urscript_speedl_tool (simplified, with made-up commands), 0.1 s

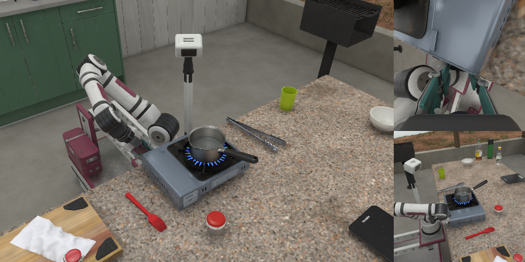R -186 911 1005, 44 86 27, -52 48 -71, 37. Camera 1719, 1 62 78, 100 -2 0

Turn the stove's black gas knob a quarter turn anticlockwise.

speedl(in_tool([0.002, -0.008, -0.003, -0.69, -0.17, -0.03]), a=5)
rq_move(196)
